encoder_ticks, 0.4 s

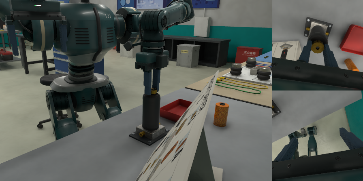R joints -23 129 38 110 -54 85 -141, 388 -284 299, 0 0 -100, 0 -100 0, 110. L joints 104 12 -104 80 -75 82 80, 494 12 162, 1 0 -100, -25 97 0, 31. Torso joints 343. Base. Camera 1022 -421 381, -78 55 -31, 57 82 1
1783,3518,2480,3302,1434,3018,449,110,3231,2182,865,2954,1197,2980,2955,31,343,0,0,2048

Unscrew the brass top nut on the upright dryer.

1783,3517,2480,3302,1434,3019,449,110,3256,2179,830,2957,1232,2950,3520,22,343,0,0,2048
